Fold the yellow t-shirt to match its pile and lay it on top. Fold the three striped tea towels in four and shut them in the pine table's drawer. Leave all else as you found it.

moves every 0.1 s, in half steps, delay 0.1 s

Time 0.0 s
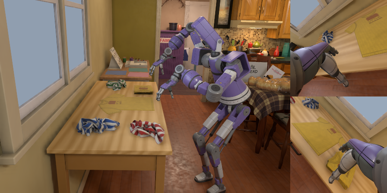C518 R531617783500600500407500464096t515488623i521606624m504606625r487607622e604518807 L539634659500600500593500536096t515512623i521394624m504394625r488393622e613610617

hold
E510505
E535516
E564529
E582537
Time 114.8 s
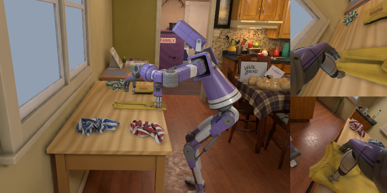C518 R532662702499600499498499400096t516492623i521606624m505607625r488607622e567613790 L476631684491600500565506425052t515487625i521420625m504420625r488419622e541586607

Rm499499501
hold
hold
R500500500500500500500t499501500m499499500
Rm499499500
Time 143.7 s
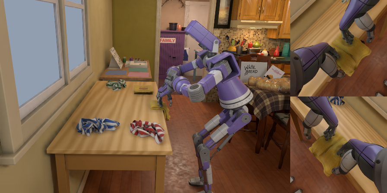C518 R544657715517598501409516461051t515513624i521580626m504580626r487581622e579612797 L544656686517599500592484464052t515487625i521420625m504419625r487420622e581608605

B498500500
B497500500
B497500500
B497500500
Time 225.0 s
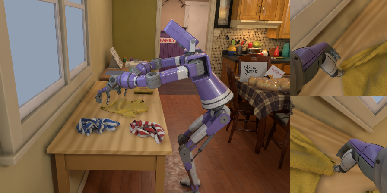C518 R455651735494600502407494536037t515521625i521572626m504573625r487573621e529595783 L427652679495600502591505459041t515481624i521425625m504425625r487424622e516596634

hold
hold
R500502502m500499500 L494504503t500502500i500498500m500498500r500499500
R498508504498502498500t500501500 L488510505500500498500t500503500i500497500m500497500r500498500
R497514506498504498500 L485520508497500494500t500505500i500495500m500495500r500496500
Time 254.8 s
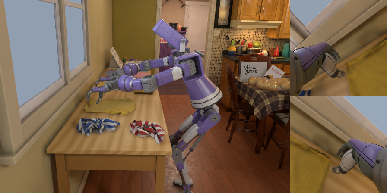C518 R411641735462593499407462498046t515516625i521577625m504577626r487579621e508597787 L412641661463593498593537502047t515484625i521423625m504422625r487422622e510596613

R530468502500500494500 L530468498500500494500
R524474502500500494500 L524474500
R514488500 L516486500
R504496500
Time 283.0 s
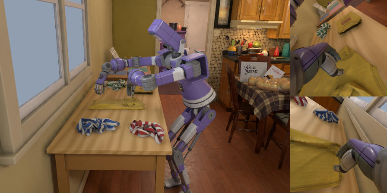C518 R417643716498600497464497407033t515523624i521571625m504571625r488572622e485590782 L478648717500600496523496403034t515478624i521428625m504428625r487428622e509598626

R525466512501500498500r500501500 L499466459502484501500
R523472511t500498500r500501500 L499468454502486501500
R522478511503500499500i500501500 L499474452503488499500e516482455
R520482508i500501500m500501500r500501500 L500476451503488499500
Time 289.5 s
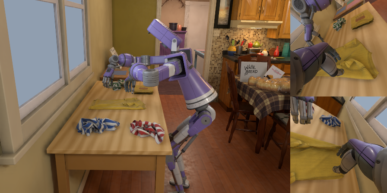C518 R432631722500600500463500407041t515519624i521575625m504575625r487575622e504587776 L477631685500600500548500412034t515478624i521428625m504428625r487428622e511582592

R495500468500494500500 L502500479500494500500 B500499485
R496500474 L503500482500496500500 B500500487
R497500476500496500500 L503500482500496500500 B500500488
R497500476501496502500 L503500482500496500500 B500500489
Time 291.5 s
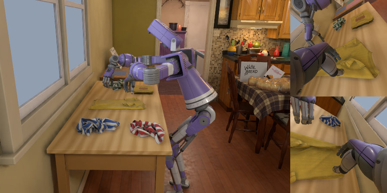C518 R433631723500600500463500407041t515519624i521575625m504575625r487575622e506587772 L476631684500600500547500412034t515478624i521428625m504428625r487428622e512579592

R541500513t500499500m500501500r500501500 L457502435505500502500
R546500511504496499500 L449504431505498502500
R548500510 L444506433506498504500
R551500507503496497500 L438506442506498504500
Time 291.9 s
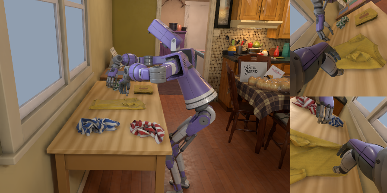C518 R441630725500600502465502406042t515518624i521575625m504576625r487576622e510589782 L467631671498600504548504412034t515478624i521428625m504428625r487428622e521576588

R553502504503496497500i500501500m500501500 L433506450506500504500t501499500i500501500r500501500
R556500501503496497500 L425508464506500504500t501500500m500501500
R557502498506496498500t500499500r500501500e519494536 L422510478506500504500m501500500
R557506488508496497500 L417514494506502504500m500501500
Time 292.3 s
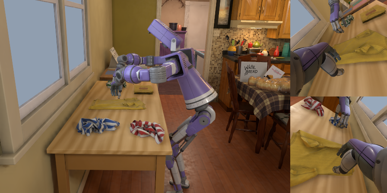C518 R452631726501600505467505406043t515518624i521576625m504576625r487576622e514590790 L452633662495600509548510413033t515477624i521429625m504429625r487429622e521576588

R554510474509496497500 L417516505506504504500
R551516460509496495500 L419518512506504504500t500499500
R549520448509494495500 L419520517506504504500
R546524440509494497500 L422522520506504504500e439522542
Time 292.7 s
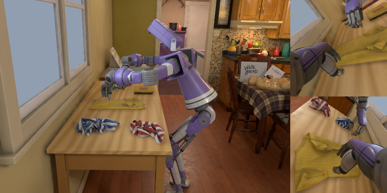C518 R464634719504599512471513405044t514517624i521576625m504576625r487577622e515589792 L433637664493599514545515412032t515477624i521429625m504429625r487429622e507583595

R546528434509496497500t501499500i500501500m500501500r500501500 L423524524506504504500t500501500r500501500e440522545
R543532431509496497500 L430528523506504504500t500496500i500503500m500501500e443526548
R539534431509494497500 L439534524506504504500t499500500i500501500e451530548
R533538428514496497500 L450542527506506504500e459530545
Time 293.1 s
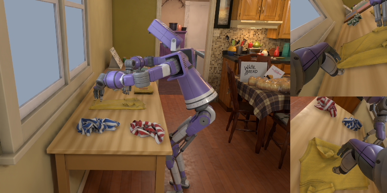C518 R473640706505598519474520405045t515517624i521577625m504577625r487578622e511590784 L419642669492598519542520411029t515475624i521431625m504430625r487430622e495588605

R530544431518496496500 L461550527506506504500
R520538444516498496500 L474546522503504503500t500501500
R511526460509498497500 L485532516503502503500
R505514479 L495518508
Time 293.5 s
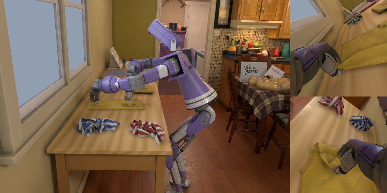C518 R478647694508595529477530408046t515517624i521577625m504577625r487578622e507592771 L413651673491597522538524411031t515477624i521430625m504430625r487430622e489594612

L498506505
hold
hold
R500508500 L500506506495500498500
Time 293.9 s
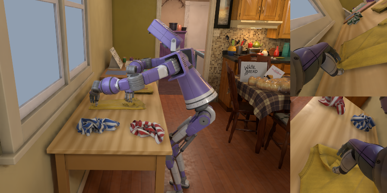C518 R478648693508595530477531408046t515517624i521577625m504577625r487578622e506592770 L412652674490597522538524411031t515477624i521430625m504430625r487430622e489595613

R500516500e499500498 L497512516492500496500
R500524500501500502500 L496520529487500494500
R499526498 L495526540483500494500
R502528499 L497526544483500494500
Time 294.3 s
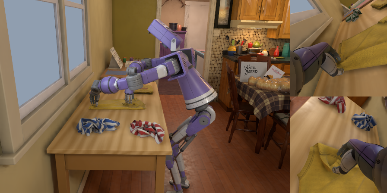C518 R478652693507595530477531408046t515517624i521577625m504577625r487578622e506592770 L412655678493599516538517409031t515477624i521430625m504430625r487430622e487594616

R502524499 L497524544485500495500
R502520499 L497518537488500496500
R502512499 L498512529490500497500
L499506515495500498500
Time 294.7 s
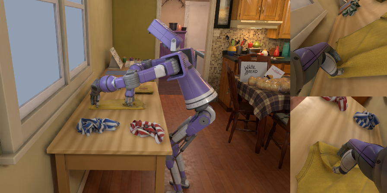C518 R479656693507595530477531408046t515517624i521577625m504577625r487578622e507595769 L411660686497600505539506408031t515477624i521430625m504430625r487430622e481595625

R500502500
hold
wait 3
L500502500
L500504500
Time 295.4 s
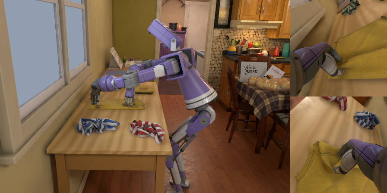C518 R479657693507595530477531408046t515517624i521577625m504577625r487578622e507596769 L411660687498600505539505408031t515477624i521430625m504430625r487430622e481595626

L500506500
hold
L500504500
L500504500
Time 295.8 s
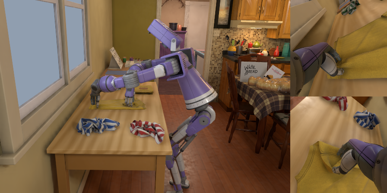C518 R479657693507595530477531408046t515517624i521577625m504577625r487578622e507596769 L411661687498600505539505408031t515477624i521430625m504430625r487430622e481595626

hold
hold
hold
R500502513
R501502525
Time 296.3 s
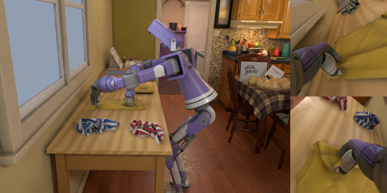C518 R479657693507595530477531408046t515517624i521577625m504577625r487578622e507596769 L411661687498600505539505408031t515477624i521430625m504430625r487430622e481595626

R500502540
R501500549501500497500
R499502556
R501502555
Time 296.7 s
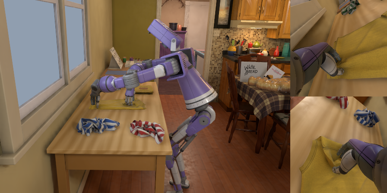C518 R479657700507595530477531408046t515517624i521577625m504577625r487578622e509596775 L411661687498600505539505408031t515477624i521430625m504430625r487430622e481595626

R502502557
R502502557e518494544
R500504558e520492544
R499502556
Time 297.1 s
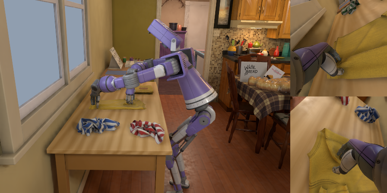C518 R479657712508595530477531408046t515517624i521577625m504578625r487578622e513596785 L411661687498600505539505408031t515477624i521430625m504430625r487430622e481595626

R501502555
R502502557
R499502556
R499502556
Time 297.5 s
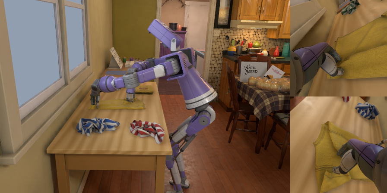C518 R479658723508595530477531408046t515517624i521577625m504578625r487578622e517595793 L411661687498600505539505408031t515477624i521430625m504430625r487430622e481595626

R499502556
R499502556
R498500554
R497500556e524490532
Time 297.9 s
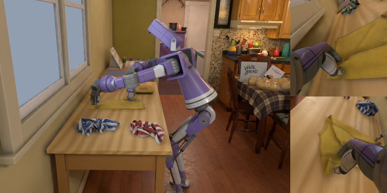C518 R479658736508595530477531408046t515517624i521577625m504578625r487578622e524595802 L411661687498600505539505408031t515477624i521430625m504430625r487430622e481595626

R499500556
R499500556
R499498556
R499498556
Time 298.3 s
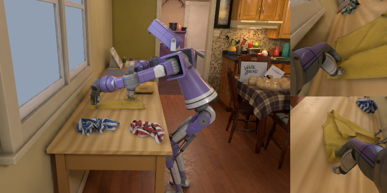C518 R479658748508595530477531408046t515517624i521577625m504578625r487578622e529593808 L411661687498600505539505408031t515477624i521430625m504430625r487430622e481595626

R498494554496500501500
R497486550488500502500m500499500
R495472538482500504500
R494464524477500506500t500501500i500498500m500498500r500498500
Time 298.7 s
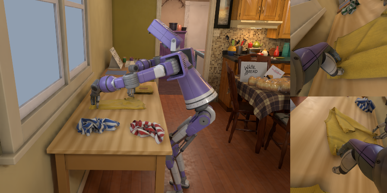C518 R478656758507597525477526406046t515517624i521577625m504577625r487578622e536593814 L411661687498600505539505408031t515477624i521430625m504430625r487430622e481595626

R496462506473500508500t500505500i500497500m500499500r500494500
R498470490470500507500t500502500i500498500m500499500r500498500e524502514
R499478481474500505500t500504500i500498500m500499500
R499488479482500504500t500499500i499500500
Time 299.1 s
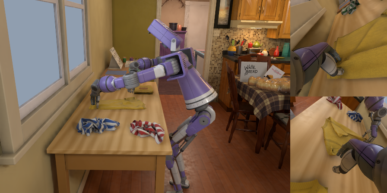C518 R477649758502600506476506403041t515520624i521575625m504576625r487574622e542593817 L411661687498600505539505408031t515477624i521430625m504430625r487430622e481595626

R501494485490500502500
Ri500501500
hold
hold
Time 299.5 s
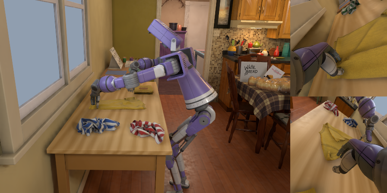C518 R477648755500600500476500403041t515519624i521575625m504575625r487575622e542594817 L411661687498600505539505408031t515477624i521430625m504430625r487430622e481595626

hold
R500502494 L500488506
R500504487498500501500 L500474513
R499504481 L503460525
R500504477496500501500 L504458535
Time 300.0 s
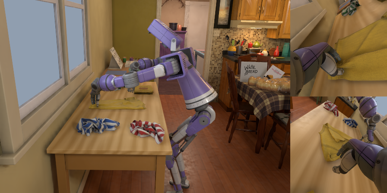C518 R477648753500600499476499403041t515519624i521575625m504575625r487575622e542595817 L412657689498600505539505408031t515477624i521430625m504430625r487430622e480593626

R500506477 L505466549
R499508479 L505480560
R499508481498500501500 L504488569
R500506483496500501500 L502492570e481492541
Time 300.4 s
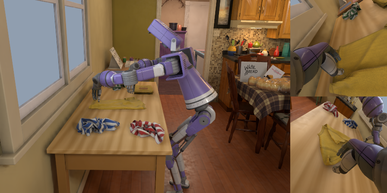C518 R477650749500600498476498403041t515519624i521575625m504575625r487575622e540596816 L413652699498600504539505408031t515477624i521430625m504430625r487430622e478591629

R500506487 L503496567e483492540
R500508487498500501500 L503496567e485496542
R500512487498500501500 L503500567e487500545
R500516487 L503502567e487502547
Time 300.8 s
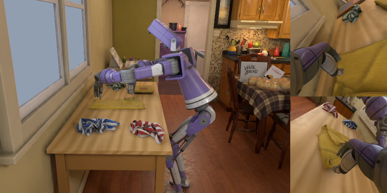C518 R477651746499600496476496403041t515519624i521575625m504575625r487575622e540598815 L413651715498600504539505408031t515477624i521430625m504430625r487430622e474590640

R498520490498498501500 L504518563e490508548
R498524490 L503530556
R499522492 L502534542
R500518494500498500500 L502526529
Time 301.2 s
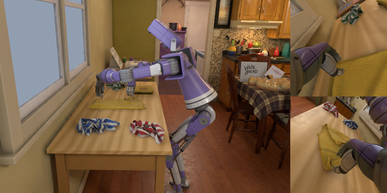C518 R477656744499600495477495403041t515519624i521575625m504575625r487575622e539601813 L414656726498600504539505408031t515477624i521430625m504430625r487430622e472593650

R501510496 L501516515
hold
R500500500
hold
R498502501
R500510500 L500508500
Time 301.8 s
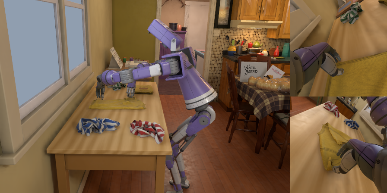C518 R477657743499600495478495403041t515519624i521575625m504575625r487575622e538601813 L414658728498600505539505408031t515477624i521430625m504430625r487430622e472594651

R500518500 L500518500
R501522502 L500524500
R498520501 L498522501
R500516500 L500516500
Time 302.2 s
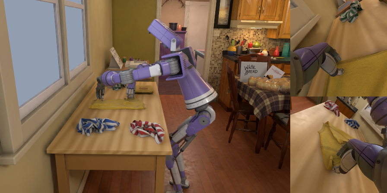C518 R477661743499600495477495403041t515519624i521575625m504575625r487575622e539603812 L414661728498600505539505408031t515477624i521430625m504430625r487430622e473596653

R500512500 L500510500
R500508500 L500510500t500499500
R500508500t500502500i500497500m500498500r500498500 Lt500498500i500502500m500502500r500502500
R499508498t500504500m500499500r500494500 L501508497t500496500m500501500r500506500
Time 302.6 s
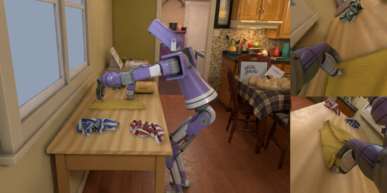C518 R477662743498600495478495403042t515518624i521575625m504575625r487575622e539604812 L414662728498600505539505408032t515477624i521430625m504430625r487430622e473597653

R499508496t500511498i500494499m500497499 Lt501489498i500506499m500503499
R498508494t501518497i500491498m500496499 L501508497t502483496i499509498m500504499r500505500
R498506494t501518496m500495499r500498500 L501508497t502484496i499509498m500505499r500503500
R499504496t501512498i500493499m500496500r500497500 Lt501489497i500507498m500504499r500503500
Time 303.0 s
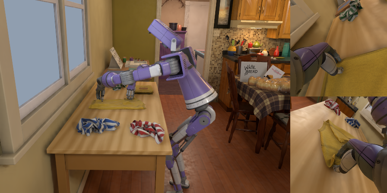C518 R476663742499600495478495403024t516530622i521569624m504571624r487570622e538604811 L414663728498600504539505408014t516465622i521438624m504434624r487436622e473597652

R499504498t500507499i499494499m500496500r500496500 L501504497t500494499i500505499m500504500r500503500
R499504498i499495499m500496500r500496500 L501506497t500496499i500504499m500503500r500503500
R499506496t500504499i500495499m500496500r500496500 L501506496m500503500r500503500
R499506496t500504499i500495500m500496500r500496500 L502506495t500496499i500504499m500503500r500503500
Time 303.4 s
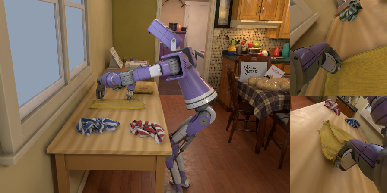C518 R476663742499600495478495403010t516539621i520562623m504566624r487565622e538605811 L414663728498600505539505408003t516458620i521442623m504439624r487440622e473597652

R501506496 L502508495
Rt500504499i500496500m500497500r500497500 L502508495t500496499i500505499m500502500r500502500
R499506498i500496499m500497500r500497500 Lt500495499m500502500r500502500
R499506496t501505499 L502510495i500506499
